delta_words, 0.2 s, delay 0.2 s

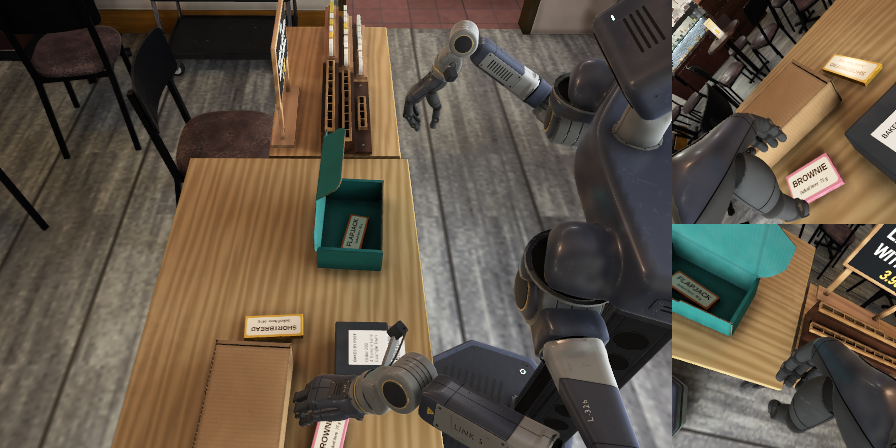R 233 868 1080, 22 96 -18, -95 26 18, 24, tips 15 27 124, 21 66 125, 4 66 126, -13 67 122, -28 69 109. L -3 922 353, 0 100 0, 97 0 -24, 78, tips 15 0 125, 21 -93 126, 4 -93 125, -13 -94 121, -27 -91 108. Base. Camera 1843, 0 76 65, 100 0 0

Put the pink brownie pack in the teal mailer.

R right 0 open 1t500500500i500500500m500500500r500500500l500500500 L left 4 down 63 near 6 cw 1 close 1t500500500i500500500m500500500r500500500l499497498 B500500500
